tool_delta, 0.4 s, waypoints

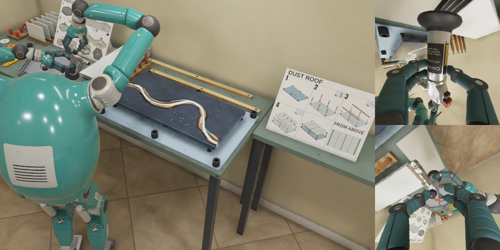R -499 843 1499, -32 93 20, -82 -16 -54, 25, tips 0 -22 145, 12 21 147, -12 21 147. L -536 945 1541, 90 37 23, -14 -26 96, 32, tips 0 24 145, 12 -25 147, -12 -25 147. Base. Camera 2000, 2 65 76, 100 -3 0

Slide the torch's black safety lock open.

R500499500t500500500i500500500m500500500 L500500500500500500485t500469485i500526490m500526490 B497494498
